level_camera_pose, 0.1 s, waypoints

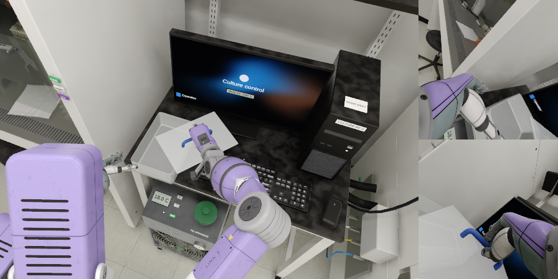R 1 863 622, -3 79 61, -45 -55 70, 4, tips 15 36 124, 24 53 125, 6 56 125, -10 43 56. L -255 920 543, 75 27 61, 66 -37 -65, 96, tips 15 12 123, 21 -102 126, 4 -106 126, -13 -107 121. Camera 1016, 4 82 58, 100 -5 0
R500716405497579561455445570004t500500500i500500500m500500500r500500500 L436730386575527561566463435096t500500500i500500500m500500500r500500500

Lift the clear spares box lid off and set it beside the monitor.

R505716404503579561462445574000t503522491i498491496m500490495 Lt499501500i500496498
